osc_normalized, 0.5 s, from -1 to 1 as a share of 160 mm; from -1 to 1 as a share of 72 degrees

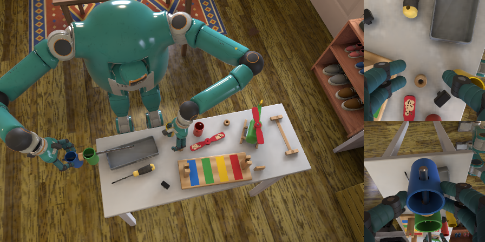R 439 -282 216, 2 38 -93, -100 3 -1, 36, tips 0 -27 145, 12 26 146, -12 26 146. L 420 125 132, 6 -25 -97, -97 -23 0, 46, tips 0 32 145, 12 -31 147, -12 -31 147. Base. Camera 853 -1 1238, -42 15 -90, 23 97 6

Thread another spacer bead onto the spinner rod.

[0.000, 0.000, 0.000, 0.000, 0.000, 0.000, 0.66, 0.000, 0.000, 0.000, 0.000, 0.000, 0.000, 0.000, 0.000, 0.000, -0.031, 0.260, -0.436, 0.043, 0.000, 0.037, 0.27, 0.000, 0.000, 0.000, 0.000, 0.000, 0.000, 0.000, 0.000, 0.000, 0.000, 0.000, 0.000]
